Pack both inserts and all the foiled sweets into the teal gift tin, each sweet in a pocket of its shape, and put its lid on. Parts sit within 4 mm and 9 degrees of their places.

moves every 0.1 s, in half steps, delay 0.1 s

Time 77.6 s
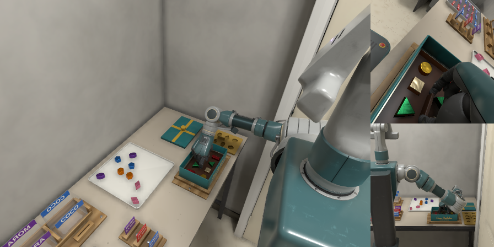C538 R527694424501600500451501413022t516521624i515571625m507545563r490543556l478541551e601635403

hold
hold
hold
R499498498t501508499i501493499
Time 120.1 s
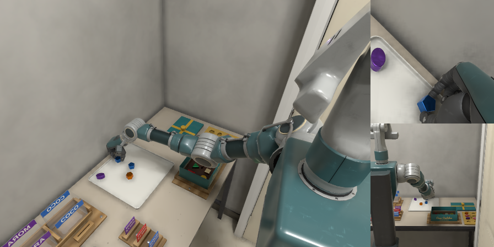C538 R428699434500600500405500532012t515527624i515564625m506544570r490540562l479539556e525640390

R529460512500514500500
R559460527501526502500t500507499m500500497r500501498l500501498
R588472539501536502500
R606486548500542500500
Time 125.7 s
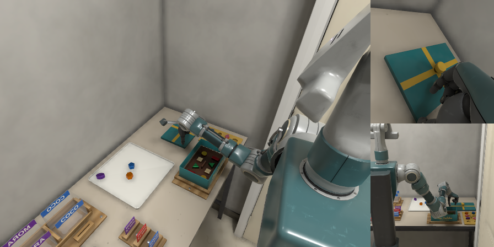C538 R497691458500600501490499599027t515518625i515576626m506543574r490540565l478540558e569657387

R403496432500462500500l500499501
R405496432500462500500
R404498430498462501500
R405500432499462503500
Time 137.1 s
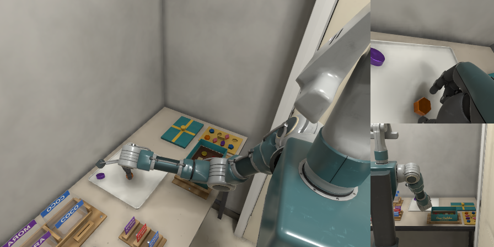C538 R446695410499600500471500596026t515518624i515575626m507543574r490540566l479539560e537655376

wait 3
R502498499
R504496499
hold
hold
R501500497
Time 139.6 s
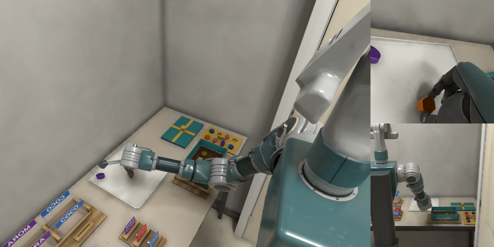C538 R448696413499600500473500596012t515526624i515563626m507544569r491540561l479539555e538656377

R566486582500526500500m500500497r499501498
R571490586502528499500r499501498l500501499
R577490583502528499500e536494533
R580492580502528499500e538492534
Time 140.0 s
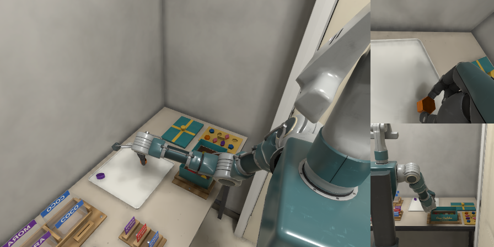C538 R463693431499600500493500600012t515526624i515563625m507544565r490541559l479541553e546655384

R583492576500528500500
R584494572500528500500
R587492569500528500500
R592490565502528499500
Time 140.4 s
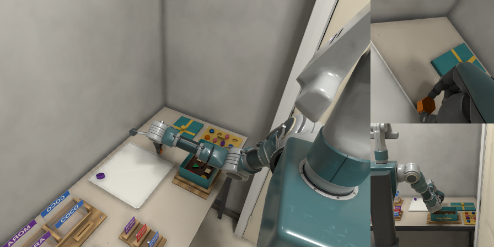C538 R478692445499600500510500599012t515526624i515563625m507544565r490541558l479541553e552654388

R595490560502528499500
R598492557499528498500
R600492552499528498500e548492520
R601492548500528500500
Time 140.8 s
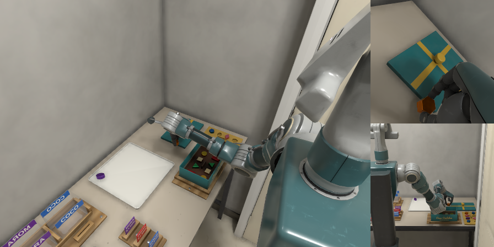C538 R497691458500600500530500595012t515526624i515563625m507544565r490541558l479541553e561654391

R606492542502528499500
R606492538502528499500
R608492531502528499500
R609492526500528500500
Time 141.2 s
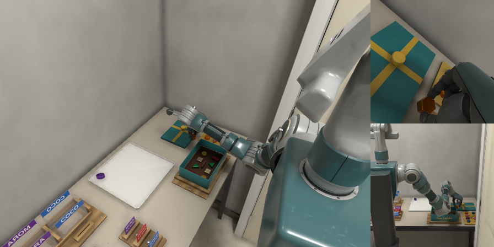C538 R521689467499600501550500587012t515526624i515563625m507544565r490541558l479541553e574653393

R612492521499528498500
R611492519499528498500e552490500
R612492515500528500500
R614494510500528500500
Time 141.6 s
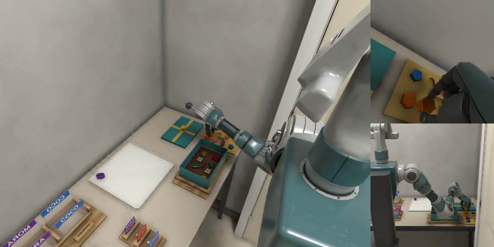C538 R544688472500600500566500575012t515526624i515563625m507544565r490541558l479541553e585651392

R610498503500528500500
R603504501501528497500
R589512497501528497500
R570520497499528498500
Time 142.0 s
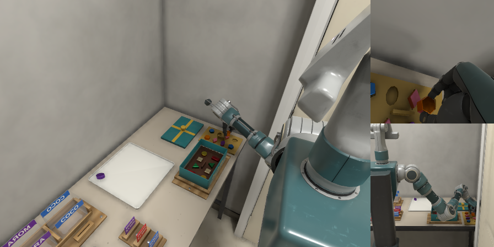C538 R563689473500600501578500563012t515526624i515563625m507544565r490541558l479541553e592651390

R545524496500524500500
R522524497500514500500e498500501
R508516498502508499500
R501506497
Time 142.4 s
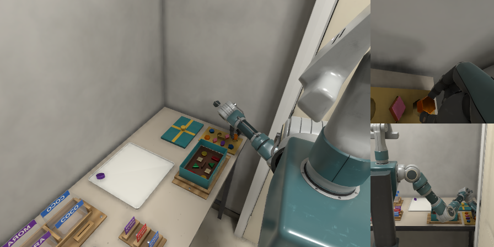C538 R571694472500600500586500551012t515526624i515563625m507544565r490541558l479541553e593652387

hold
hold
hold
R501504497498498501500
R504510499498496501500
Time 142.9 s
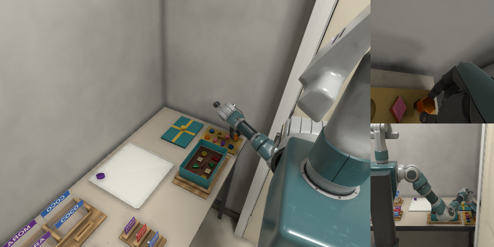C538 R571694472500600501586500551012t515526624i515563625m507544565r490541558l479541553e593652387

R504518499
R503520497
R501514497
hold
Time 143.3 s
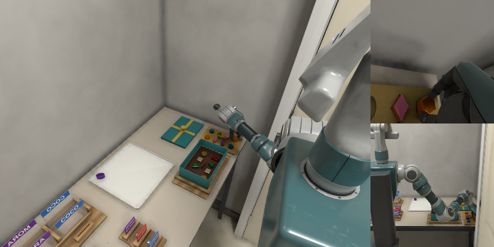C538 R571698473500600500586500552012t515526624i515563625m507544565r490541558l479541553e593653387

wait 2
R499500498t500504499i500497499
Rt500501500i500499500
R501500497t500499500i500501500
Rt500498500i500501500
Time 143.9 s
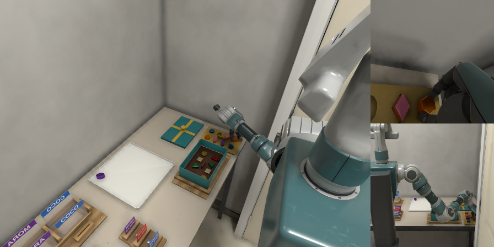C538 R571698473500600500586500552013t515526625i515564626m507544565r490541558l479541553e593653387

Rt500497500i500502500
R499494498t500497500i500503500
R493474498500496500500t500494500i500509500m500500502r500500502l500500502
R479454498503492501500t500497500r500499504
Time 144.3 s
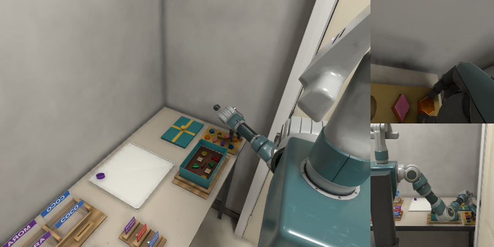C538 R571698473500600500586500552017t515523625i515566626m507544565r490541558l479541553e593653387

R445450499503484501500m499500506r500500504l501497503
R409460497503474503500m499500506r500500504l501498503e477494520
R387474496505470503500m499500506l501498503e467496521
R383488495506470505500m500500502r500500502e459500517
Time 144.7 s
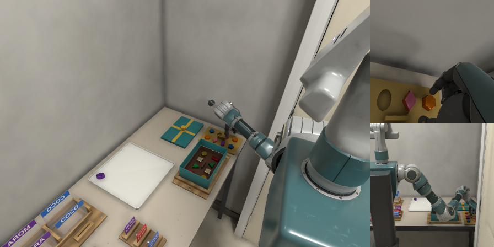C538 R561690473499600501579500561024t515520625i515574626m506543571r490541563l479539556e591652389

R384498491504470505500i500499500m500500502r500500502l500500502e454504513
R383500487504470505500e453504511
R383500482504470505500r500499501
R385500480504470505500
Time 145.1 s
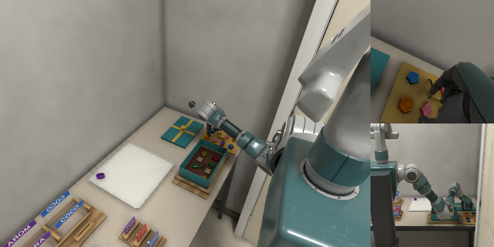C538 R534689471495600504563500578023t515520625i515573626m506543574r490541565l479539559e580653392

R385500476502470506500
R387500473502470508500
R387500469504470507500
R390500465504470507500
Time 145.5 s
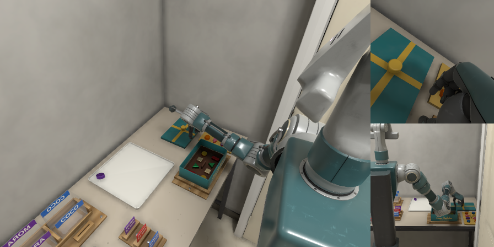C538 R510689467491599504545500589023t515520625i515573626m506543574r490540566l479539559e569654392

R389500462502468506500
R391500459502468506500e453496498
R393502454502470506500e453496496
R394500450501470508500e451498492
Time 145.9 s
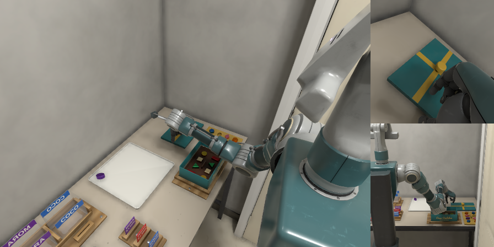C538 R487689460486599504525500597023t515520625i515573626m506543574r490540566l479539559e559653391

R395500447501470508500e450498489
R396498445501470508500e450496489
R401500439500470506500
R402500437500470506500
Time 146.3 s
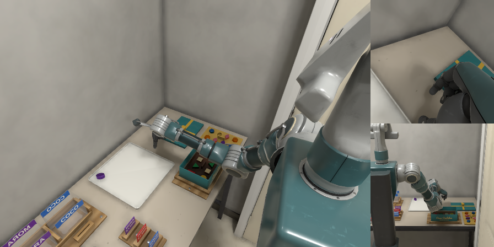C538 R468690451482598501506500600023t515520625i515573626m506543574r490540566l479539559e551653389

R404500434500470506500
R405500432500470506500
R406500429500470506500
R409500426500470506500
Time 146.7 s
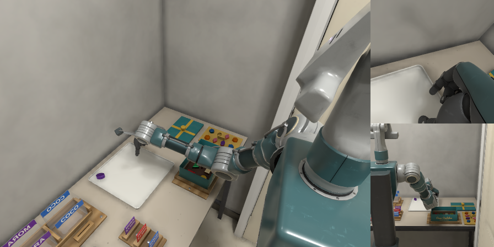C538 R445690436478597496483500598023t515520625i515573626m506543574r490540566l479539559e538652384

R413500423498470507500
R416502420498470507500
R421502424498470507500e457484484
R430506430498470507500
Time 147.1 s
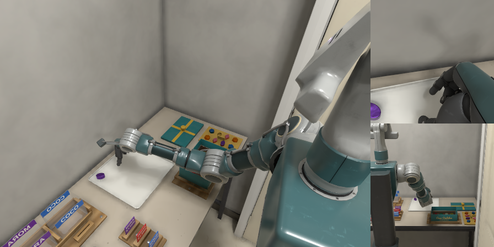C538 R427691421476596490462500593023t515520625i515573626m506543574r490540566l479539559e529649380

R445508444498470507500
R460512452497472505500
R478514471497480503500
R489514485497488503500
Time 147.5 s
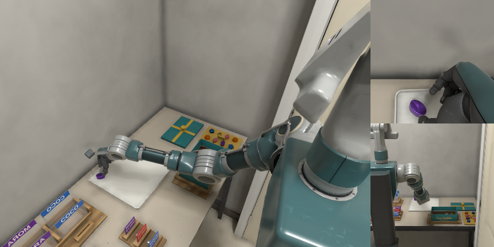C538 R416693410475595483444500583023t515520625i515573626m506543574r490540566l479539559e524647378

R498510494499494503500
hold
hold
hold
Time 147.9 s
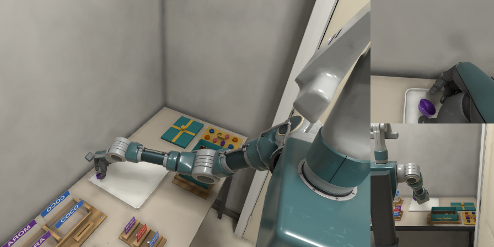C538 R415695409474595482441500581023t515520625i515573626m506543574r490540566l479539559e524647378

R502510499t501504500i500496500
R503520501t501506500i500494500
R502520499t500506500i500494500
R501512497t500505500i500493500
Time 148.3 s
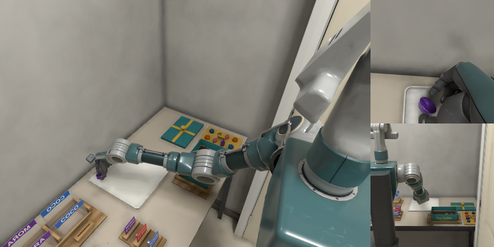C538 R415698409474595482441500581018t515524625i515569626m506543574r490540566l479539559e524647378

Rt500505500i500494500
R501502497t500505500i500493500
Rt500505500i501493500
Rt500501499i500497499
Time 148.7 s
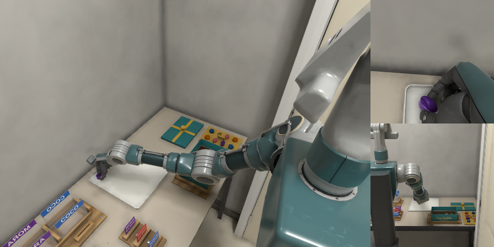C538 R415699409474595482441500581009t515529625i515563626m506543574r490540566l479539559e524647378

Rt500505499i501494498m500500499r500500499l500501499
Rt500507498i500493497m500500497r500500497l501501498
Rt501508498i501493498l501500497
R504494499m500500497r500500497l501500497
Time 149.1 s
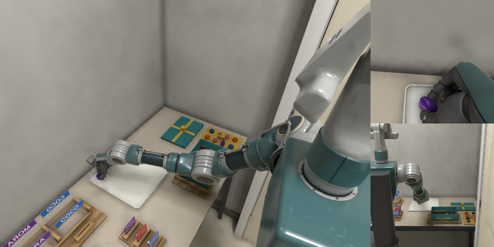C538 R415699409474595482441500581008t515529625i515561625m506544572r490540564l479539558e524647378

R515482508500506500500m500500497r500500497
R530472522500514500500m500500497r500500497l500500498
R554472544502526499500
R574480561502538499500m500500497r500501498l500501498
